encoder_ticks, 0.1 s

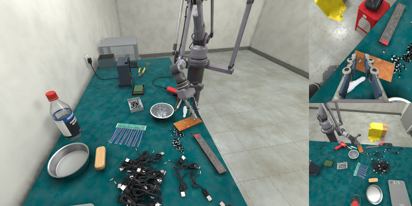R joints -10 42 162 33 81 -76, 407 202 802, 6 55 -83, 99 -11 0, 19. Camera 934 398 1282, -60 -52 -61, -63 77 -4
1932,2525,3886,2421,2970,1182,19

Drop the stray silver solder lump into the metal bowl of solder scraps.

1934,2559,3913,2421,2971,1181,19
